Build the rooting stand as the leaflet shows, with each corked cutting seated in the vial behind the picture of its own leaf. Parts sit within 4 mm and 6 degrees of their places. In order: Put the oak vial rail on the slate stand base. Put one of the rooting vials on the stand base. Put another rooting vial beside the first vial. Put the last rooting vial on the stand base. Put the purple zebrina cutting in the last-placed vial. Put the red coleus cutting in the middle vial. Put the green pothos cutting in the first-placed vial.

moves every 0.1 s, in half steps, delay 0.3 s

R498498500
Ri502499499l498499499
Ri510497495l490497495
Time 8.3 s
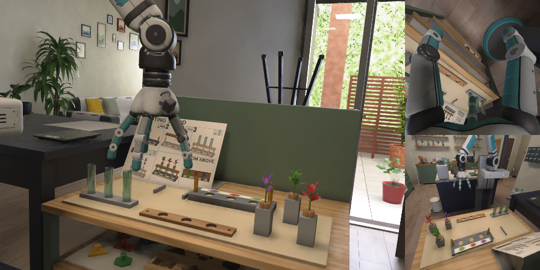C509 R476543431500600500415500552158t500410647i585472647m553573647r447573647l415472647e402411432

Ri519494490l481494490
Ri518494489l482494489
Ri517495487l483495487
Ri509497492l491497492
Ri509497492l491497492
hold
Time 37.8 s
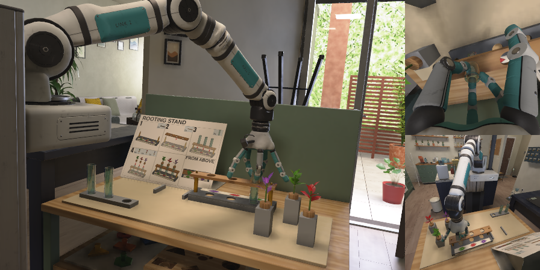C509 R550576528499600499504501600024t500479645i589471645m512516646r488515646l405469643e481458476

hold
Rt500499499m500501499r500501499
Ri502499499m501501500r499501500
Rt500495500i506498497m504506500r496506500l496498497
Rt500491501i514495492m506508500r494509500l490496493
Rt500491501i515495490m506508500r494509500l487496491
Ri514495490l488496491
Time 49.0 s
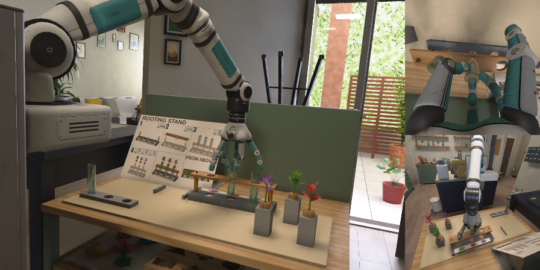C509 R531571535500600499467501594024t500481646i590471645m512517646r488517646l411471645e472447479

hold
hold
Rt500509496m496493496r505494497
Rt500503499m498498499r502498499
Rt500499500m500501500r499500500
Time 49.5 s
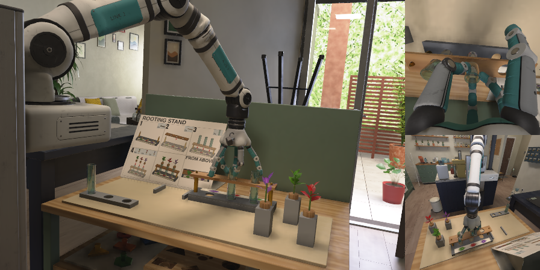C509 R531575535500600499467501594024t500481646i590471645m512517646r488517646l411471645e472450480

Rr499500500
Rm500501500r499501500
Rt500499500m501501500
Rt500497500m502502500r498502500
Rt500492500i508497496m504505500r496505500l492497496
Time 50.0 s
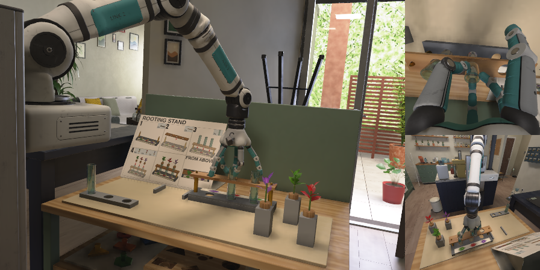C509 R531575535500600499467501594028t500479646i590471645m513518647r486518647l411471645e472450480

Rt500490500i513496492m506508500r494508500l487496492
Rt500492500i517494489l487496492
Rl488496491
Rt500498500i510497492r499502500l491497494
R500494498l493498495
R500474498i504499497l495498496
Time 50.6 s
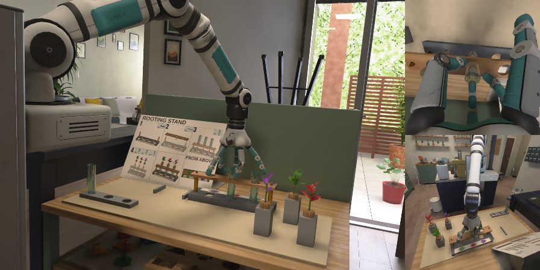C509 R531575535500600499467501594048t500468646i605466636m519526647r481526646l398467638e472450480

R498452498i504499496l497499497
R490448498i502499497
R476456498
R446464500l499500499
R418470501i501500500
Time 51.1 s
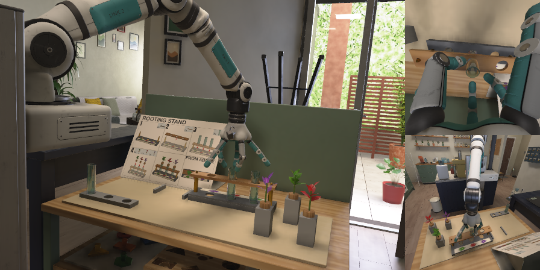C509 R531569535500600499467501594050t500467646i612464630m520527647r480527646l389464630e471447479

R400476499i500500501
R394482499i500500501
R392488499
R394490499
R394492499i501500499
